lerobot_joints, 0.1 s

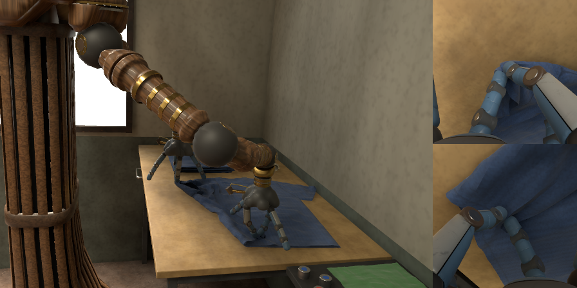R joints 52 65 -111 100 61 -75 35, 610 -220 824, 0 0 -100, 93 36 0, 1, tips 0 -9 180, 146 0 157, 0 12 180, -146 0 157. L joints 71 71 -130 133 48 -77 -16, 389 253 858, 0 0 -100, 0 100 0, 0, tips 0 10 182, 121 0 175, 0 -8 183, -121 0 175. Torso joints 455. Base. Camera 141 -1437 1484, 23 94 -26, 97 -22 7
{"right_j1.pos": 51.6, "right_j2.pos": 65.2, "right_j3.pos": -111.1, "right_j4.pos": 99.7, "right_j5.pos": 60.9, "right_j6.pos": -75.2, "right_j7.pos": 35.3, "right_grip.pos": 1, "right_thumb_x.pos": 0.0, "right_thumb_y.pos": -9.3, "right_thumb_z.pos": 179.7, "right_index_x.pos": 146.2, "right_index_y.pos": 0.0, "right_index_z.pos": 157.5, "right_middle_x.pos": -0.4, "right_middle_y.pos": 11.6, "right_middle_z.pos": 180.2, "right_ring_x.pos": -146.3, "right_ring_y.pos": 0.0, "right_ring_z.pos": 157.2, "left_j1.pos": 71.3, "left_j2.pos": 70.9, "left_j3.pos": -129.9, "left_j4.pos": 132.8, "left_j5.pos": 47.9, "left_j6.pos": -77.4, "left_j7.pos": -16.3, "left_grip.pos": 0, "left_thumb_x.pos": 0.0, "left_thumb_y.pos": 9.9, "left_thumb_z.pos": 181.8, "left_index_x.pos": 121.4, "left_index_y.pos": 0.0, "left_index_z.pos": 175.1, "left_middle_x.pos": 0.1, "left_middle_y.pos": -8.0, "left_middle_z.pos": 182.9, "left_ring_x.pos": -121.5, "left_ring_y.pos": 0.0, "left_ring_z.pos": 175.1, "t1.pos": 455.0, "forward.pos": 0.0, "left.pos": 0.0, "turn_left.pos": 0.0}

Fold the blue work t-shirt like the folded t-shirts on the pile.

{"right_j1.pos": 51.6, "right_j2.pos": 65.2, "right_j3.pos": -111.2, "right_j4.pos": 99.7, "right_j5.pos": 60.8, "right_j6.pos": -75.1, "right_j7.pos": 35.3, "right_grip.pos": 0, "right_thumb_x.pos": 0.0, "right_thumb_y.pos": -2.8, "right_thumb_z.pos": 179.7, "right_index_x.pos": 146.1, "right_index_y.pos": 0.0, "right_index_z.pos": 157.6, "right_middle_x.pos": -0.4, "right_middle_y.pos": 3.1, "right_middle_z.pos": 180.7, "right_ring_x.pos": -146.3, "right_ring_y.pos": 0.0, "right_ring_z.pos": 157.2, "left_j1.pos": 71.3, "left_j2.pos": 70.9, "left_j3.pos": -129.9, "left_j4.pos": 132.8, "left_j5.pos": 47.9, "left_j6.pos": -77.4, "left_j7.pos": -16.3, "left_grip.pos": 0, "left_thumb_x.pos": 0.0, "left_thumb_y.pos": -28.0, "left_thumb_z.pos": 153.3, "left_index_x.pos": 121.4, "left_index_y.pos": 0.0, "left_index_z.pos": 175.2, "left_middle_x.pos": 0.1, "left_middle_y.pos": 47.0, "left_middle_z.pos": 138.7, "left_ring_x.pos": -121.4, "left_ring_y.pos": 0.0, "left_ring_z.pos": 175.2, "t1.pos": 455.0, "forward.pos": 0.0, "left.pos": 0.0, "turn_left.pos": 0.0}
